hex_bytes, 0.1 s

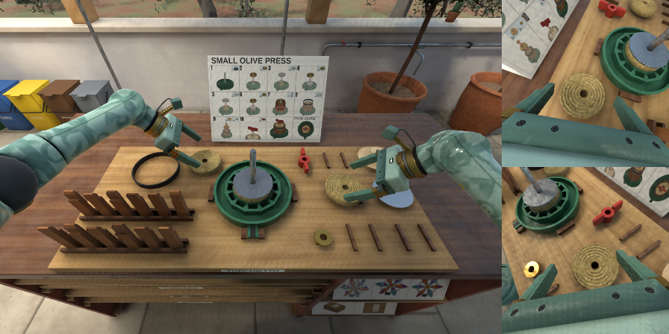R 270 442 352, -59 77 27, 42 0 91, 110. L -169 455 481, 64 77 9, 14 0 -99, 110. Base. Head 0 48. Camera 552, 0 74 67, 100 0 0

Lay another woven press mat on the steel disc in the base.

70989674D8128047ED000800800800800800800000800800800800800
